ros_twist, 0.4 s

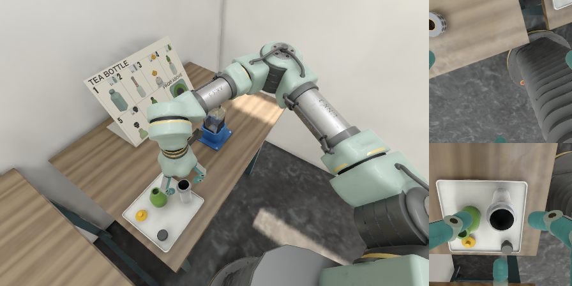R 460 -219 171, 0 0 -100, -78 62 0, 68, tips 0 -42 146, 36 21 146, -36 21 146. L 431 140 310, 0 0 -100, 0 -100 0, 142, tips 0 82 147, 71 -41 147, -71 -41 147. Base. Camera 288 -21 682, 22 -56 -80, -91 -41 4

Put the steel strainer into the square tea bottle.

right_twist: {linear: {x: -0.004, y: -0.001, z: -0.031}, angular: {x: 0.00, y: 0.00, z: 0.00}}
right_gripper: {position: 0.059}
right_thumb: {thumb_x: 0.000, thumb_y: 0.010, thumb_z: 0.000}
right_index: {index_x: -0.012, index_y: -0.006, index_z: 0.001}
right_middle: {middle_x: 0.011, middle_y: -0.005, middle_z: 0.000}
left_twist: {linear: {x: 0.000, y: 0.000, z: 0.000}, angular: {x: 0.00, y: 0.00, z: 0.00}}
left_gripper: {position: 0.142}
left_thumb: {thumb_x: 0.000, thumb_y: 0.000, thumb_z: 0.000}
left_index: {index_x: 0.000, index_y: 0.000, index_z: 0.000}
left_middle: {middle_x: 0.000, middle_y: 0.000, middle_z: 0.000}
cmd_vel: {linear: {x: 0.000, y: 0.000}, angular: {z: 0.000}}
